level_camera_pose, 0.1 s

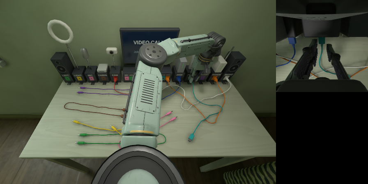R 352 512 545, 0 100 5, 100 0 -1, 24. Base. Head 0 50. Camera 579, 0 76 65, 100 0 0
R588628386500600505600500499024 B500500500 E500500

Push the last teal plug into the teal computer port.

R587624377501600505598500478038
